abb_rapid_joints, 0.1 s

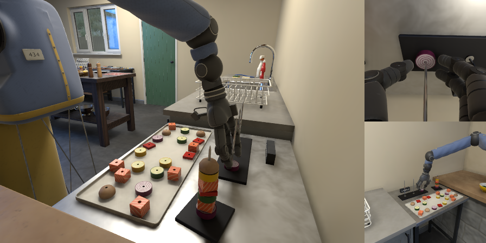R joints 108 25 -121 90 -61 -2 75, 933 -143 53, 31 -5 -95, 17 99 1, 44, tips 0 -34 176, 15 33 178, -15 32 178. Torso joints 658. Camera 917 -664 340, -24 91 -34, 97 25 1
MoveAbsJ [107.6,24.6,-121.2,90.0,-61.1,-1.8,74.8], vmax, fine, tool0;
g_MoveTo 44.0;
Set_thumb [0.0,-34.0,176.3];
Set_index [15.2,33.4,178.2];
Set_middle [-15.2,31.6,177.9];
Set_torso [657.6];

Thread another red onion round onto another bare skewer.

MoveAbsJ [108.2,24.9,-120.0,92.7,-65.2,-0.3,82.5], vmax, fine, tool0;
g_MoveTo 48.8;
Set_thumb [0.0,-37.0,176.3];
Set_index [15.2,34.2,178.2];
Set_middle [-15.2,34.4,177.9];
